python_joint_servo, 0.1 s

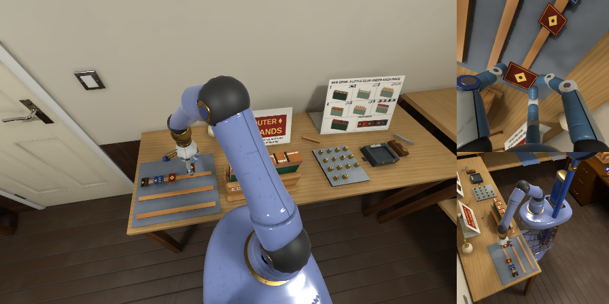R joints -23 39 7 101 -7 40 35, 478 231 906, 0 0 -100, 100 -1 0, 40, tips 0 -55 147, 12 8 147, -11 8 147. Torso joints 581. Base. Head -10 54. Camera 12 138 1596, 58 -10 -81, -18 -98 0
arm.servo_j([-0.406, 0.681, 0.128, 1.760, -0.120, 0.707, 0.603])
arm.gripper.move(0.040)
arm.move_thumb(0.000, -0.055, 0.147)
arm.move_index(0.012, 0.008, 0.147)
arm.move_middle(-0.011, 0.008, 0.147)
torso.move(0.581)
base.move(0.000, 0.000, 0.000)
head.move(-0.176, 0.941)

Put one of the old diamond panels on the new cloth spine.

arm.servo_j([-0.373, 0.613, 0.134, 1.802, -0.112, 0.738, 0.572])
arm.gripper.move(0.025)
arm.move_thumb(0.000, -0.051, 0.147)
arm.move_index(0.012, 0.005, 0.146)
arm.move_middle(-0.011, 0.006, 0.146)
